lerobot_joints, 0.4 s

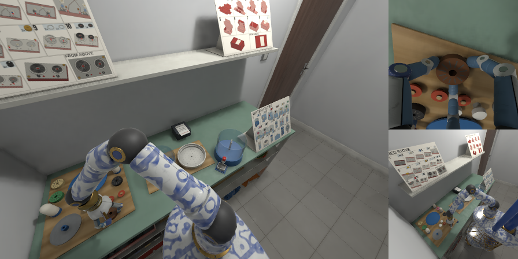R joints -29 48 29 98 -33 42 -6, 371 377 884, 0 0 -100, 15 99 0, 52, tips 0 -34 146, 29 17 146, -29 17 146. Torso joints 593. Base. Camera 12 110 1622, 63 -36 -69, -50 -87 0
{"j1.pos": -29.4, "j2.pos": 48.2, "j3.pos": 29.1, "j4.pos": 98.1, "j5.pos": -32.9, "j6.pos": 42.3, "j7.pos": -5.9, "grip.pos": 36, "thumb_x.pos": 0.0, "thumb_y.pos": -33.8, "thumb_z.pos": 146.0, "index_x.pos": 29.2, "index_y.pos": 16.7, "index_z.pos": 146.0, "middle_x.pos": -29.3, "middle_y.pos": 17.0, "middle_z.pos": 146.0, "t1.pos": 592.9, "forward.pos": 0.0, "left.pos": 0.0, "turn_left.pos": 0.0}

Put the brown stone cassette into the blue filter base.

{"j1.pos": -29.4, "j2.pos": 48.1, "j3.pos": 29.1, "j4.pos": 98.2, "j5.pos": -32.9, "j6.pos": 42.2, "j7.pos": -5.9, "grip.pos": 23, "thumb_x.pos": 0.0, "thumb_y.pos": -23.8, "thumb_z.pos": 143.5, "index_x.pos": 16.9, "index_y.pos": 9.7, "index_z.pos": 142.7, "middle_x.pos": -16.8, "middle_y.pos": 9.9, "middle_z.pos": 142.6, "t1.pos": 592.9, "forward.pos": 0.0, "left.pos": 0.1, "turn_left.pos": 0.0}
